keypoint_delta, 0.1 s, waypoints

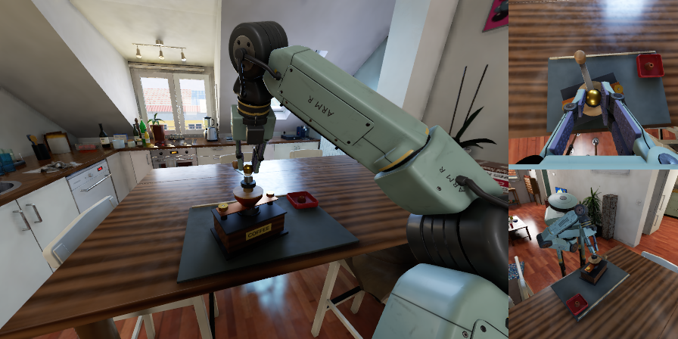R -15 127 421, -9 87 48, 98 0 19, 25. Base. Head 13 19. Camera 352, 0 32 95, 100 0 0

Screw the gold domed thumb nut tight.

R506501502479500491499500505 B500500500 E498500
